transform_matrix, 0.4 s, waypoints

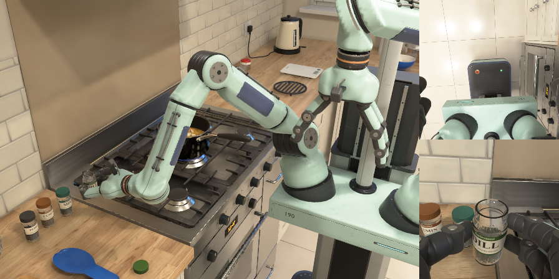R 476 -742 121, -9 -94 -34, -100 9 0, 35, tips 0 -29 176, 15 28 178, -15 29 178. L 450 -16 453, 0 0 -100, 0 -100 0, 152, tips 0 92 177, 15 -91 178, -15 -91 178. Camera 1282 135 911, -76 -43 -49, -49 87 0
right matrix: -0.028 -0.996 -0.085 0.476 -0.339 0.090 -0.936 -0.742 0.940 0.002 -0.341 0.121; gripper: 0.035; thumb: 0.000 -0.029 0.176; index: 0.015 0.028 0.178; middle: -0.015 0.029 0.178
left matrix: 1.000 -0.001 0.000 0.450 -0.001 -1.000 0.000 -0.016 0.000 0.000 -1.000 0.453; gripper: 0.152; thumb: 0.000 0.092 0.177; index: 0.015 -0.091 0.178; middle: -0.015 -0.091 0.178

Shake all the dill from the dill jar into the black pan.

right matrix: -0.029 -0.996 -0.085 0.475 -0.339 0.090 -0.937 -0.741 0.940 0.002 -0.340 0.129; gripper: 0.021; thumb: 0.000 0.000 0.164; index: 0.015 0.007 0.170; middle: -0.015 0.006 0.170
